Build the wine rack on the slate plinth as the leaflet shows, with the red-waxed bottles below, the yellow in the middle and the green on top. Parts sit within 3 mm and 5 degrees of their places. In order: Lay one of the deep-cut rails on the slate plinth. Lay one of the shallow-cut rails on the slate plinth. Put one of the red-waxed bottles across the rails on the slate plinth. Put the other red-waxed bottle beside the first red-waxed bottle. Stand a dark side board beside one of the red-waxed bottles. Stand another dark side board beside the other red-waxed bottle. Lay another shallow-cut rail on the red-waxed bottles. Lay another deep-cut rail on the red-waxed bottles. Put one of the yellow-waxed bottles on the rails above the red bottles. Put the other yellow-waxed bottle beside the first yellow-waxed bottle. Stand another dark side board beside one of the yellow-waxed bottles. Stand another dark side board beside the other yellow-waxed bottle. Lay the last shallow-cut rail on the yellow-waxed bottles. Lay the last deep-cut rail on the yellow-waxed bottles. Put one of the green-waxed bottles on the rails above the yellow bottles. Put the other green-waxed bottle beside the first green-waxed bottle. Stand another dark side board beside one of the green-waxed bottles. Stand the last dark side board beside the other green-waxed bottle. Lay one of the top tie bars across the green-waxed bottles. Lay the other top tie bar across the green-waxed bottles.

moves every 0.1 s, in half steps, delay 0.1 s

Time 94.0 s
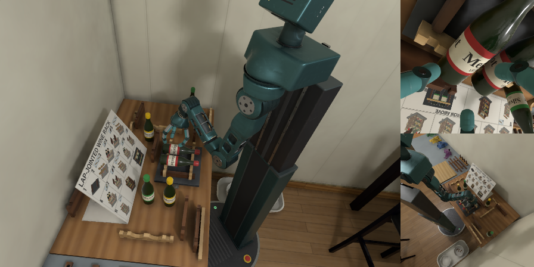C545 R482722460475594478521483404061t500462652i534519652m466519653e543694414

R416502529540468500500t500515496i481489494m520489493
R427514526538472501500t500502500i498499500m502499500
R446526518529480501500t500509498i490494497m510494497
R467532512519486503500t500495502i506504503m493504503
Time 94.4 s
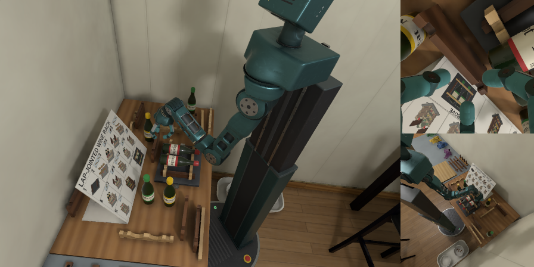C545 R467724466479598498541507409041t500470651i524514650m476514651e537693415

R486522506
R496510503504498502500t500495502
hold
hold
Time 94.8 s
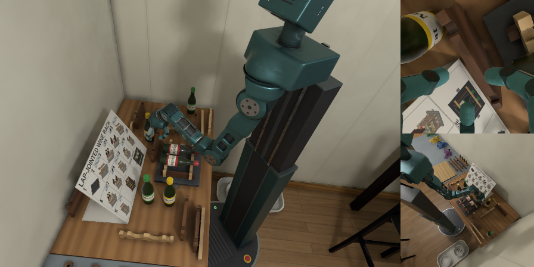C545 R465727466478597501544511411049t500467652i528516652m472516652e537693414

R502518501t500503500i498499500m502499500
R502538501t500505500i496498500m504498500
R502550501500502500500t500505500
R500550500t500505500i496498500m504498500
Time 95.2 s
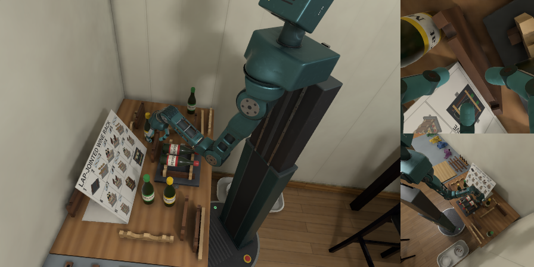C545 R465732467478597501543511411044t500470652i526515652m474515652e539693414

R500540500t500505500i496498500m504498500
R500526500t500505500i496498500
R500512500t500505500i496498500m504498500
Rt500505500i496498500m504498500
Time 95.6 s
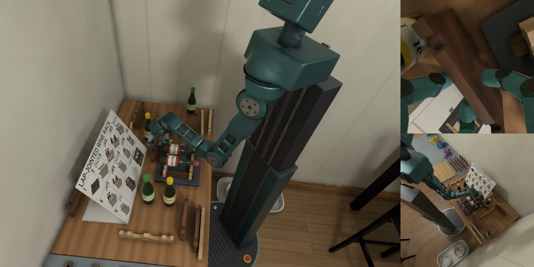C545 R465740467478597501543511410034t500476652i522513652m478513652e539693413

Rt500505500i496498500
Rt500505500i496498500m504498500
Rt500505500i496498500m504498500
Rt500505500i496498500
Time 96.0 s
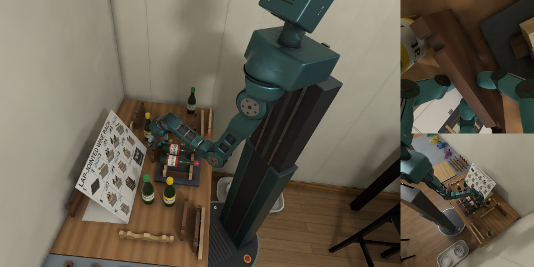C545 R465740467477597501543511410024t500482653i518510652m481511652e539693413

Rt500505500i501500500m504498500
Rt500506500m504498501
Rt500507499m504498500
Rt500507499i499500500m504498500
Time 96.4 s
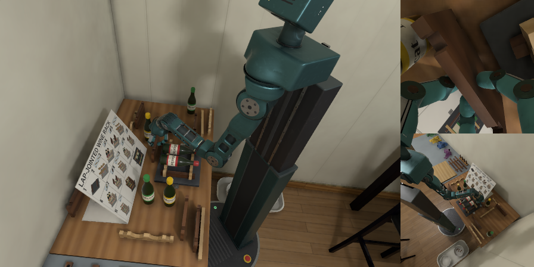C545 R465740467477597501543511410018t500487653i519511653m486508653e539693413

Rt500507499m505497499
hold
Rt500505499m504498500
Ri498499499m504498500
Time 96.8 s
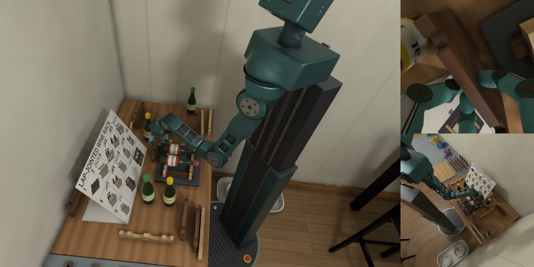C545 R465740467477597501543511410012t500492653i520512653m490506652e539693413

Rm504498500
Rm505497500
R500498500t500509496i488493495m509495495
R500486500t500521487i473484484m524486481
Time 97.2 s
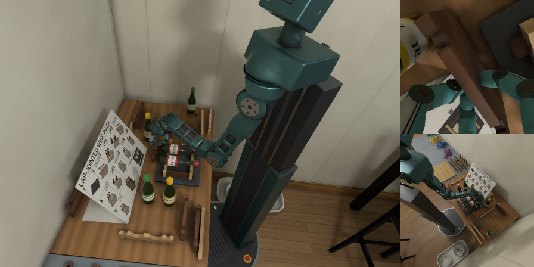C545 R465740467478597501543511410010t500493653i521512653m493504653e539693413

R500468500t500531476i461477469m535480464
R501446498496506503500t500533474i459476465m536479461
R500432496492512507500i460477466
R499438488483524516500m535480463
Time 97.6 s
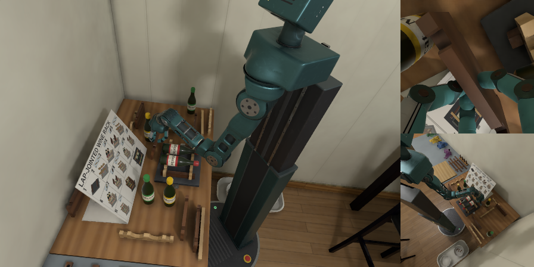C545 R465730466475597500539510408005t500495652i518511652m495503651e538693414

R497456483475536523500
R496472482471542526500
R491478482470542528500
R489484481470542529500
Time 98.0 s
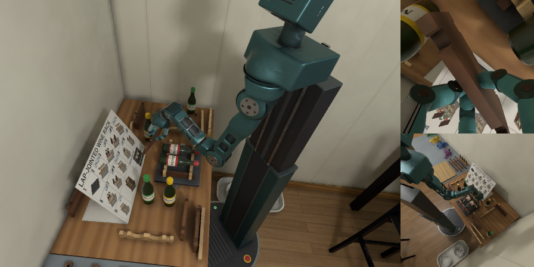C545 R463723462457590491511496401005t500495652i518511652m495503651e540694413

R489486481471542530500
R489490481471542530500
R488490480470542529500
R488492480470542529500
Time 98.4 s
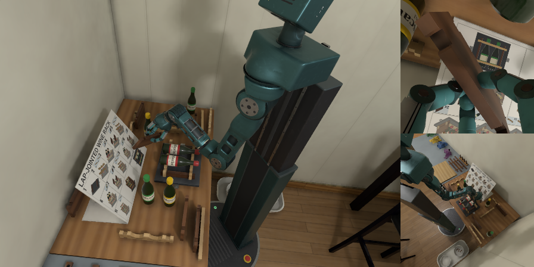C545 R460720458435576490484474405005t500495652i518511652m495503651e544695410

R489492481470542528500
R492494480471542526500
R495494479470544525500
R499496479468546524500
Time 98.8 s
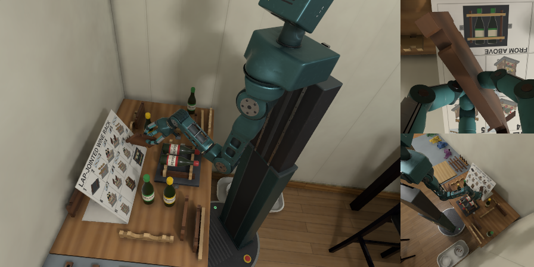C545 R458718454420560498464450421005t500495652i518511652m495503651e549696406

R502496479469546522500
R505496478469544522500
R509496478470544521500
R511496479468546520500
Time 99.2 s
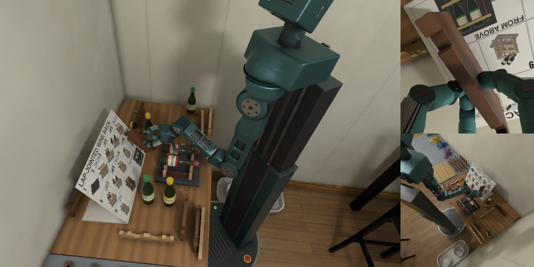C545 R459717450413548514452428449005t500495652i518511652m495503651e555696402

R513496478467548517500
R516496477465546516500
R518496478468546515500
R520496479466546514500
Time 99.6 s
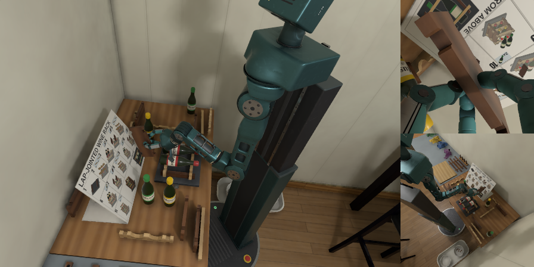C545 R463716445417544535450414490005t500495652i518511652m495503651e560696400

R522496479466548514500
R524496479467548512500
R524496479465546512500
R524494479465546512500
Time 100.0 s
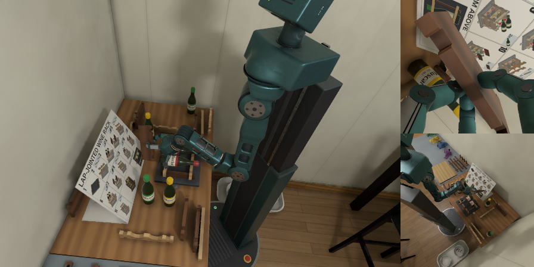C545 R467716442426547549460412523005t500495652i518511652m495503651e562696400

R524494479466548510500
R524494479466548510500
R524494479466548510500
R526494479465548507500
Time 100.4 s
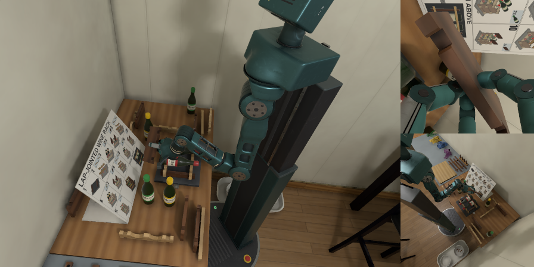C545 R473715437442555559480419555005t500495652i518511652m495503651e562696400

R525494481465546507500
R525494481465548507500
R523494480465548507500
R523492480466548505500
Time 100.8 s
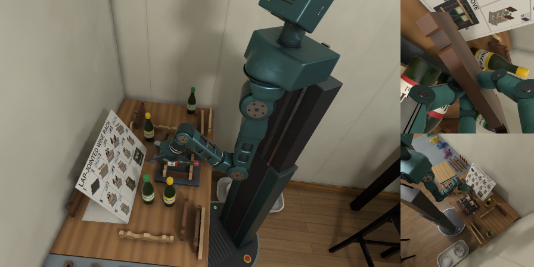C545 R478714433460569561506436577005t500495652i518511652m495503651e559696401

R525492481466548505500
R525494481467548504500
R525494481465548503500
R525494481465548503500
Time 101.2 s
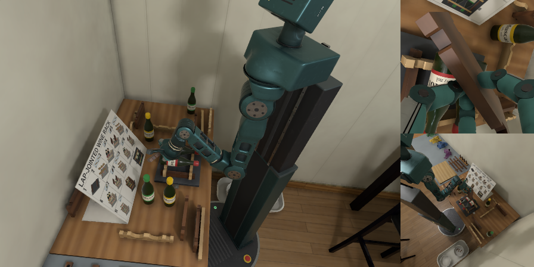C545 R484713429478582553536457583005t500495652i518511652m495503651e556696401

R525496481465548503500
R526496484466548501500
R526498484466548501500
R527502487464548500500
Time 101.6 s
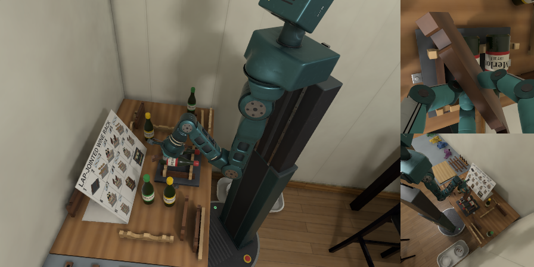C545 R490713425493593535564477573005t500495652i518511652m495503651e555696402

R528508489464548500500
R527516491467544499500
R527524491470540501500
R523532494479532503500
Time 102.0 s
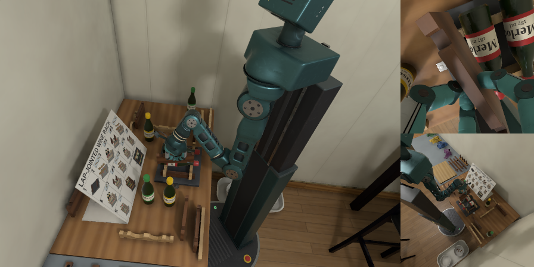C545 R496717422501599510586494550005t500495652i518511652m495503651e558696400

R518534496486522502500
R510522498493512501500
hold
hold
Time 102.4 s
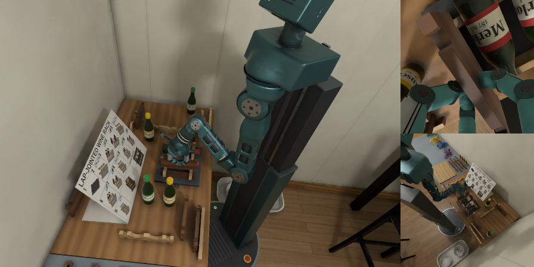C545 R498721421501600505590497543005t500495652i518511652m495503651e563696397

R500500500
hold
R500502500499498502500
R499504502496498503500
